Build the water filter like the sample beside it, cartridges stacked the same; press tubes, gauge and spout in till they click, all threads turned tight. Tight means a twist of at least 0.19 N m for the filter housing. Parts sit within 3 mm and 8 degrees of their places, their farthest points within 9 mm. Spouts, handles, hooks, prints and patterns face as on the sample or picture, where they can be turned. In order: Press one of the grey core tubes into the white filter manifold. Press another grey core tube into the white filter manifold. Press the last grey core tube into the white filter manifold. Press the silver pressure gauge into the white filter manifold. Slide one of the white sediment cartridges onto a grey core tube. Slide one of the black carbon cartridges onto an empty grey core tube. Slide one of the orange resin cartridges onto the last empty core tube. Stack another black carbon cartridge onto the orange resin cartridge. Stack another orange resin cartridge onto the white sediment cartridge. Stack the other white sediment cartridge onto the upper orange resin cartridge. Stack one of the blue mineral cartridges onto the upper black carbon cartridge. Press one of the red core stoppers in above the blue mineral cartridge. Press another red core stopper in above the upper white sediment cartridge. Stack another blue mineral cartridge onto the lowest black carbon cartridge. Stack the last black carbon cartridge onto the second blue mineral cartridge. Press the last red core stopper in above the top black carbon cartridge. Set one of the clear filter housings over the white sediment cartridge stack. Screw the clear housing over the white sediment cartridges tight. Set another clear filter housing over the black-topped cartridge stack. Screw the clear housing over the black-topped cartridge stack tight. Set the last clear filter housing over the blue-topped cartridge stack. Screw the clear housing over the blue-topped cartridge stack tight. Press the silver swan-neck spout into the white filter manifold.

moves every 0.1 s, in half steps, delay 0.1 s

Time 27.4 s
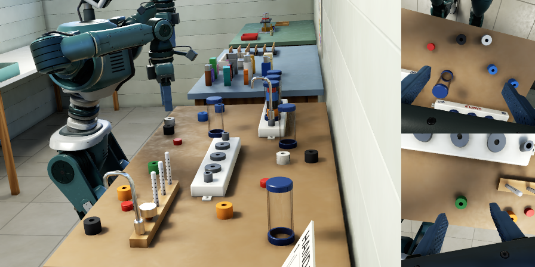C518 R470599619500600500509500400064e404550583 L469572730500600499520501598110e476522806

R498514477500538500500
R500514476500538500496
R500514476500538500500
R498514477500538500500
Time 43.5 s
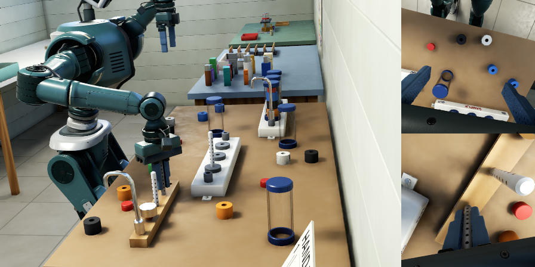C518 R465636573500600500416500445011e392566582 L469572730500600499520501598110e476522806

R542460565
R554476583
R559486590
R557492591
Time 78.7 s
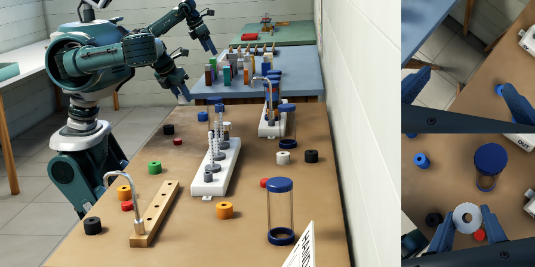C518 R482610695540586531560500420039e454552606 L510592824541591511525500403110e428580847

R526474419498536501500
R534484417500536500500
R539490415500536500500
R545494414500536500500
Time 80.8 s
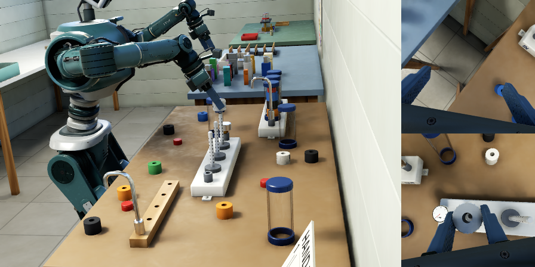C518 R510609647550587503506500400039e433556590 L510592824541591511525500403110e428579847

R500546500
R500564500e507518501
R500574500
R501578502
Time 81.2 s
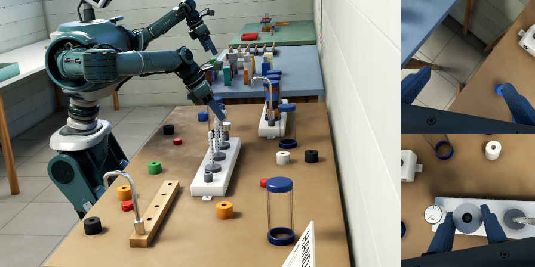C518 R510621647550587503506500400039e434560590 L510592824541591511525500403110e428579847

R500572500
R500554500
R500534500
R500516500
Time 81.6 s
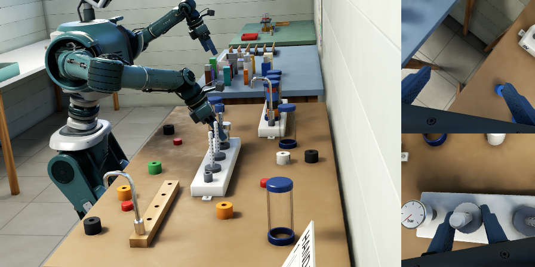C518 R510634648550587503506500400039e436566590 L510592824541591511525500403110e428579847

hold
hold
R500500500500500500518
hold
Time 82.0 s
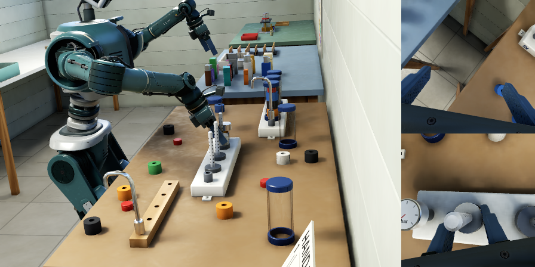C518 R510635648550587503506500400046e436566590 L510592824541591511525500403110e428579847

hold
hold
hold
hold
R483474501
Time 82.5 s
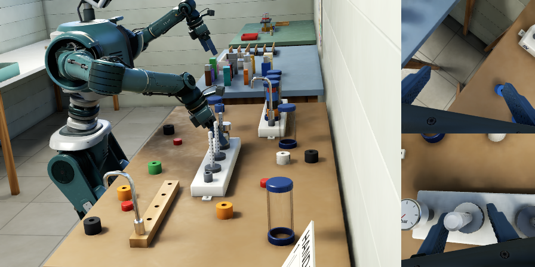C518 R509635648550587503506500400057e436566590 L510592824541591511525500403110e428579847

R467450504500498500500e475472489
R453450527500488500500
R446470556498478501504
R448492580498470501500
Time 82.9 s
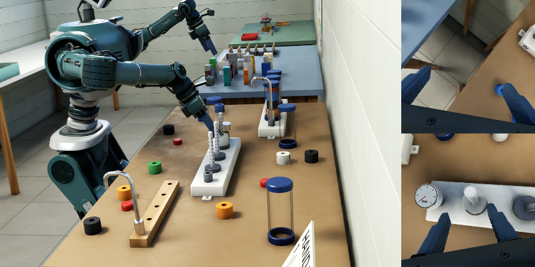C518 R500626654550586507514500401059e432562589 L510592824541591511525500403110e428579847

R449508592500464500503
R449516597501462502500e543506523
R449516599501460502500e551504532
R449514599500460500500e557506536
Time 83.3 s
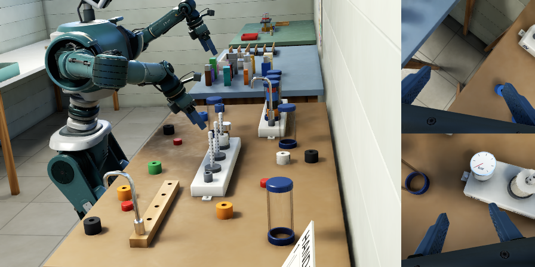C518 R488629677545587522545500411062e442563594 L510592824541591511525500403110e429580847

R449514597500462500503e561508543
R447514598500462500500e564512551 Le502500499
R446518596501462502500e563518558
R449514597500462500500e561514565
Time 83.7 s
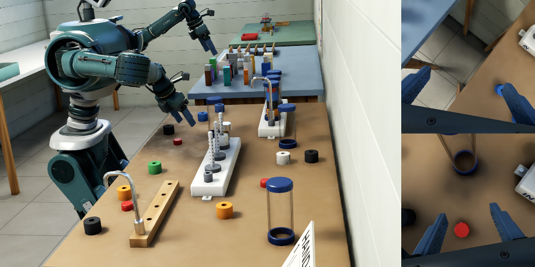C518 R478632696538587532566500424065e455566605 L510592824541591511525500403110e428580847

R448514595500462500504e560516572
R447516593500462500500e555518576
R451514592500462500500e550516583
R458512573500470500500e537512569
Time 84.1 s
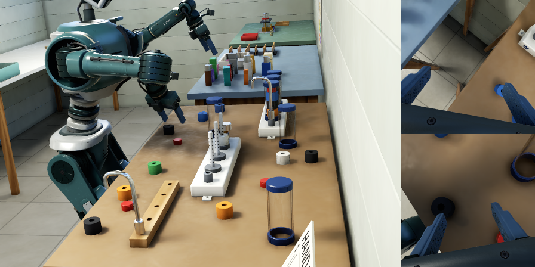C518 R467635717527587542584499446069e468569622 L510592824541591511525500403110e428580847

R471506552503478501500e521508548
R483504527
R495502509500496500500
hold
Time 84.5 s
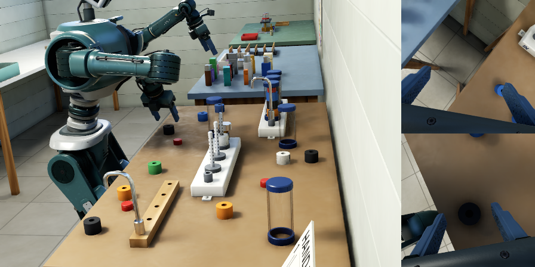C518 R463636724523587545589500455069e471571629 L510592824541591511525500403110e428579847

hold
R502526504500500500487
R504550509500500500485
R503552507
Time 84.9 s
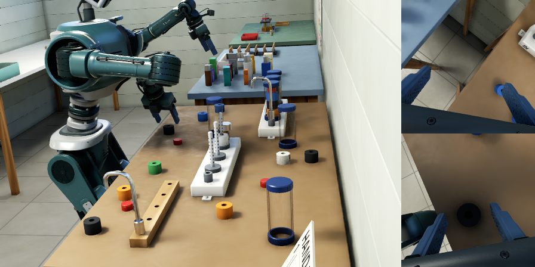C518 R463641725522587544589500455058e471575630 L510592824541591511525500403110e428579847

R501540502
R499522498
hold
hold
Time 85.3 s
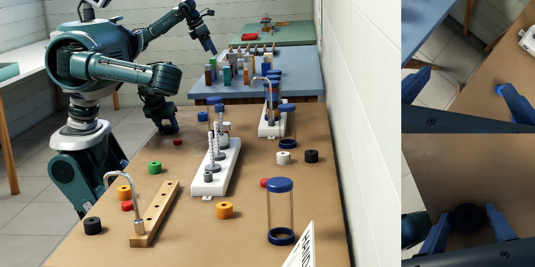C518 R463647725523587545589500455054e470579631 L510592824541591511525500403110e428579847

R500500500500500500478
Re503494501
hold
hold
hold
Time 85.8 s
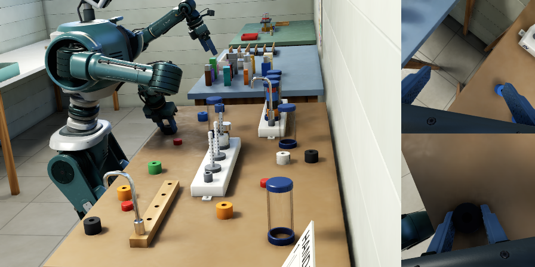C518 R463647725523587545589500455038e471579631 L510592824541591511525500403110e428580847

hold
R500500500500500500493
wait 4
R504474489500504500500
R510450474500510500500
R522450445500518500500e480456443
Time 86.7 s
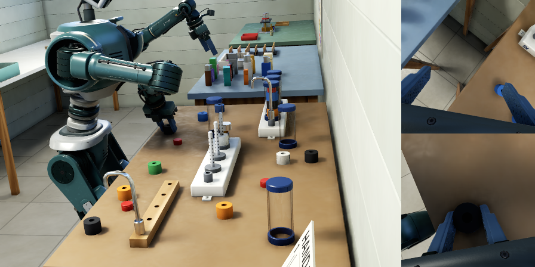C518 R464643724524587544588500453037e470575628 L510592824541591511525500403110e428580847

R531458416500526500500e461458421
R537462405500532500500e447466410
R536462403500532500500e439466411
R538464402500532500500e430462415
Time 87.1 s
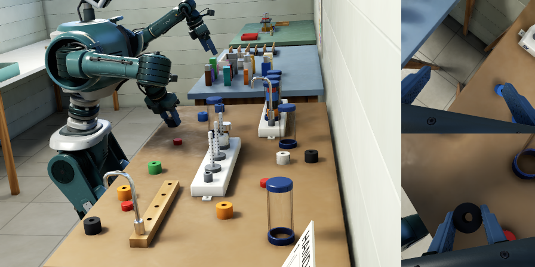C518 R471634705532587539577500436037e459567609 L510592824541591511525500403110e428579847

R536464403500532500500e424468426
R536462403500532500500e419468431
R536462403500532500500
R536464403500532500500
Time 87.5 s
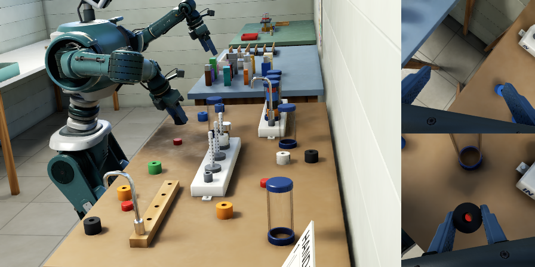C518 R479625684540586530560500420037e441560594 L510592824541591511525500403110e428579847

R535464401500532500500
R536462403500530500500
R537464401500532500500
R537464401500532500500
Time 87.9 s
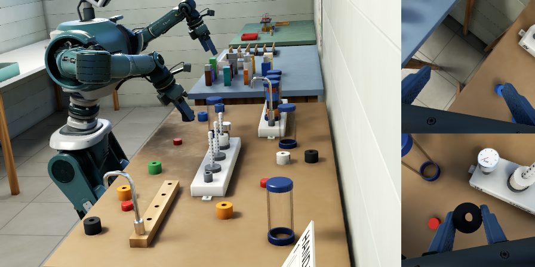C518 R486617662546587520539501408037e423558585 L510592824541591511525500403110e428579847

R537462401497532499500
R534462404497532499500
R533464407500530500500
R527472423500524500500
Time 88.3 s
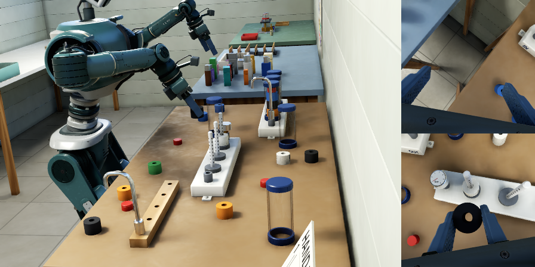C518 R494609641549587508516500401037e413559583 L510592824541591511525500403110e428579847

R520480445500518500500
R510490474e494494501
Re496494500
hold
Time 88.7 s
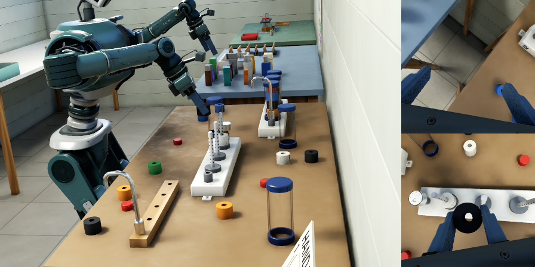C518 R497606631550587503506500400037e411558583 L510592824541591511525500403110e428580847

hold
R500500500
hold
R509500492
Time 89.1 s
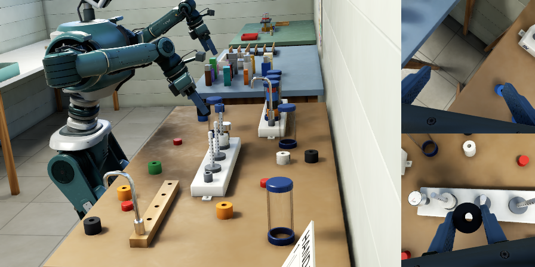C518 R497606631550587503506500400037e411558583 L510592824541591511525500403110e428579847

R525500478
R535504469
R535508469
R525514478
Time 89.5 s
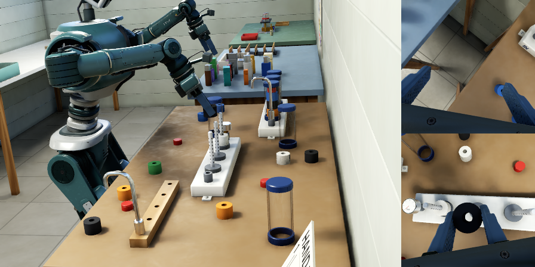C518 R503607625550587503506500400037e413558583 L510592824541591511525500403110e428579847

R511520491
R502530499
R500538500499502498500
R500554500
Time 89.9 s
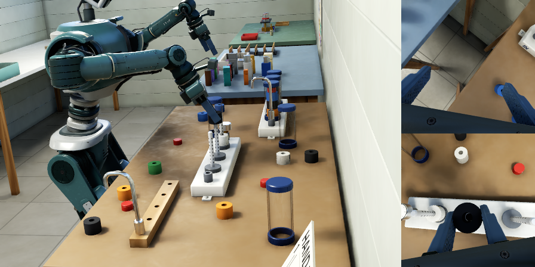C518 R505614624550586503505500400037e414560583 L510592824541591511525500403110e428579847

R500570500500500500500e510512502
R500578500e512512501
R502574499
R500566500
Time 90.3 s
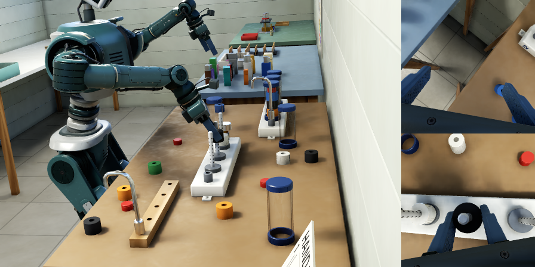C518 R505629624550587503506500400037e416563583 L510592824541591511525500403110e428579847

R500546500
R500524500
R500508500
hold
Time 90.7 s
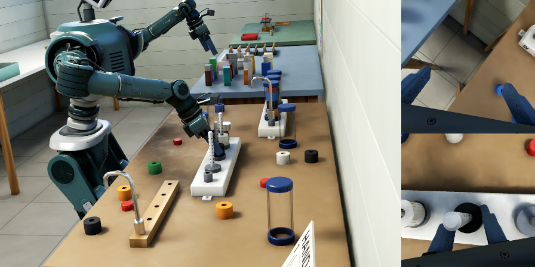C518 R505636624550586503506500400038e417565583 L510592824541591511525500403110e428580847

R500500500500500500504
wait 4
R500500500500500500520
hold
hold
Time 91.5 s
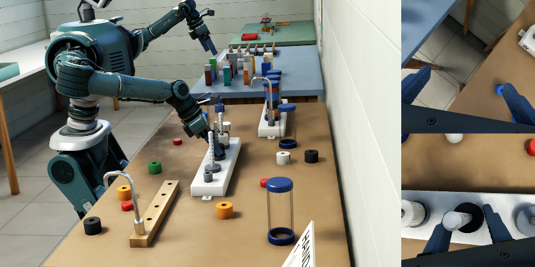C518 R505636624550586503506500400055e417565583 L510592824541591511525500403110e428580847

hold
hold
hold
R484476498
R468452492
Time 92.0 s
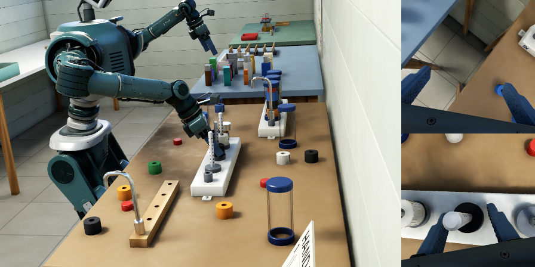C518 R504634624550587503506500400058e416565583 L510592824541591511525500403110e428580847

R450446470500506500500
R440458443500512500503
R446478421500514500500
R458494405500516500500
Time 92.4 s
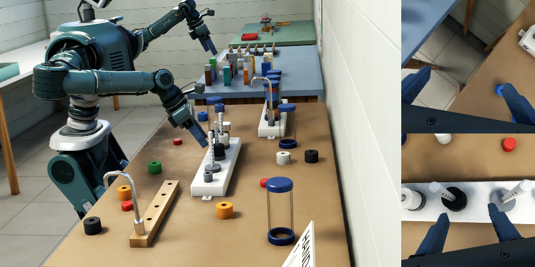C518 R491625610550586498497500400061e398565581 L510592824541591511525500403110e428580847

R475500393500520500500
R488500389500522500503
R500502391500520500500
R507500388500520500500
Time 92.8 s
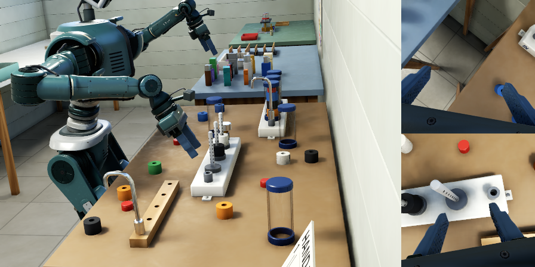C518 R489625586549586491482500402064e388567582 L510592824541591511525500403110e428580847

R511502390500520500500
R514506393500518500504
R525512393500520500500
R535522400498520501500
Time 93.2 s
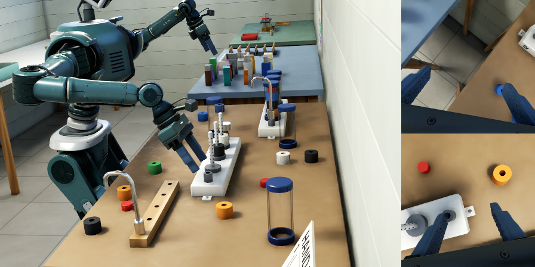C518 R493627563547587484468501405068e392567582 L510592824541591511525500403110e428580847

R546532406498520501500e571488497 Le498500501
R552538418498520501500
R547530438497516499500
R535528461499510498503
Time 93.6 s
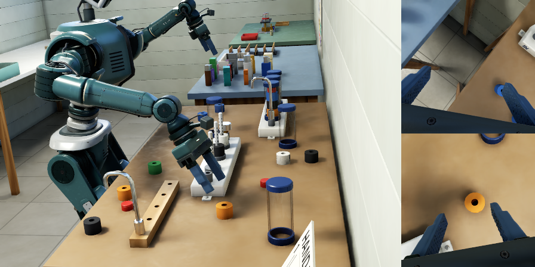C518 R502634547545587478456500410068e408565582 L510592824541591511525500403110e428579847

R520514480499506498500
R507504495
hold
hold
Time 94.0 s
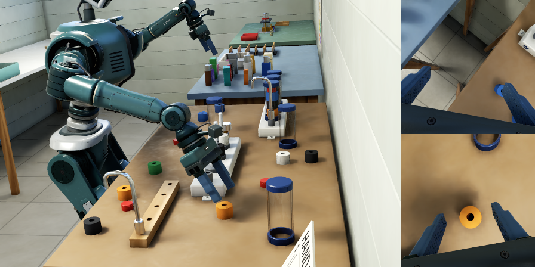C518 R504635546545586477455500411071e411566582 L510592824541591511525500403110e428579847

hold
hold
R500518500500500500490
R500536500500500500484
R500544500
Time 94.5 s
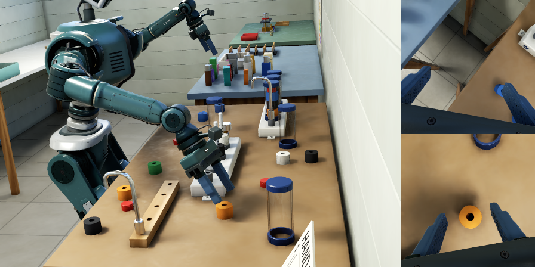C518 R504639546545586477455500411057e412567582 L510592824541591511525500403110e428579847

R499538498
R500532500
R500524500
R500514500
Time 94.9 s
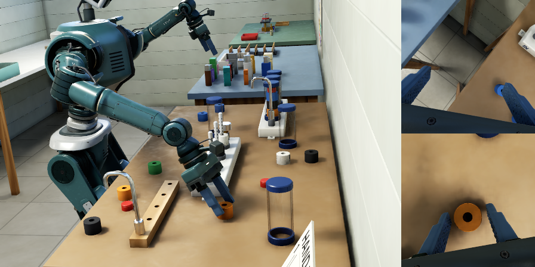C518 R504646546545586477455500411055e415569583 L510592824541591511525500403110e428579847

R500504500
hold
R500498500500500500478
R500500500
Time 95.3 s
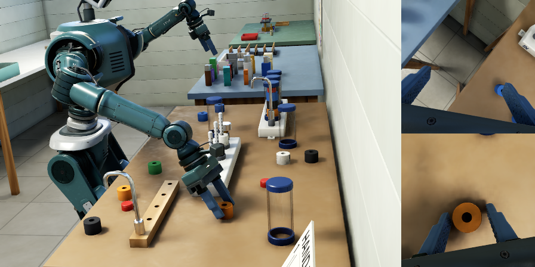C518 R504647546545586477455500411052e415569583 L510592824541591511525500403110e428579847

hold
hold
hold
hold
R500500500500500500494
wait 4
R498474510
